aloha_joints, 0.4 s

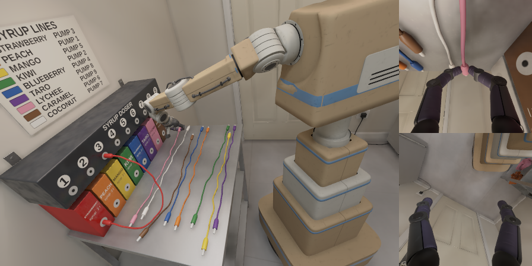R joints -15 138 25 136 -55 31 73, 272 -345 285, 0 0 -100, 0 100 0, 126, tips 0 -74 146, 0 74 147. L joints 44 64 -51 41 -53 23 -55, 440 589 40, 53 -27 -80, 45 90 -1, 9, tips 0 12 145, 0 -13 146. Torso joints 541. Base. Camera -477 569 609, 82 -8 -57, -25 -94 -22
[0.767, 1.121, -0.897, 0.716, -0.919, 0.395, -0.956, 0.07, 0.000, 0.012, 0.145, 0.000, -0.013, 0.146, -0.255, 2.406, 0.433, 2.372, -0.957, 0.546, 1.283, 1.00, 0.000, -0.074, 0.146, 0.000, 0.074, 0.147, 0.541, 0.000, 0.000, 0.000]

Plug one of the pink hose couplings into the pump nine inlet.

[0.156, 1.377, -0.438, 1.302, -0.651, 0.224, -0.419, 0.00, 0.000, -0.004, 0.138, 0.000, 0.011, 0.135, -0.257, 2.406, 0.433, 2.369, -0.957, 0.545, 1.281, 1.00, 0.000, -0.074, 0.146, 0.000, 0.074, 0.147, 0.541, 0.000, 0.000, 0.000]
